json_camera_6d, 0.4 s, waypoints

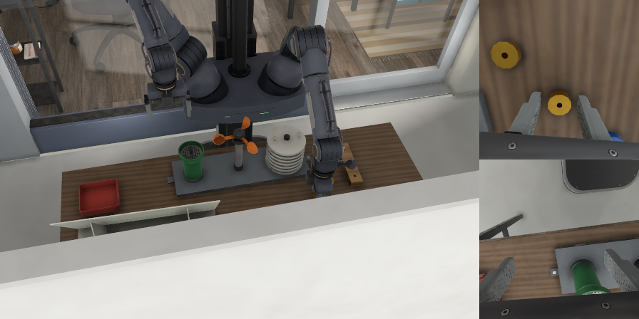R -222 -145 1531, -1 64 77, 99 -12 11, 110. L 246 115 1529, -2 64 76, 6 76 -64, 44. Base. Camera 1262, 1 -64 -77
{"right": {"position": [-0.222, -0.145, 1.531], "rotation": [-0.163, -0.762, 0.626, 0.987, -0.118, 0.112], "gripper": 0.110}, "left": {"position": [0.246, 0.115, 1.529], "rotation": [0.998, -0.035, 0.051, 0.060, 0.763, -0.643], "gripper": 0.044}, "base": [0.000, 0.000, 0.000]}

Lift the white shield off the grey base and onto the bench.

{"right": {"position": [-0.174, -0.157, 1.565], "rotation": [-0.651, -0.620, 0.438, 0.758, -0.499, 0.419], "gripper": 0.070}, "left": {"position": [0.235, 0.084, 1.514], "rotation": [0.972, 0.224, -0.069, -0.217, 0.752, -0.622], "gripper": 0.055}, "base": [0.000, 0.000, 0.000]}
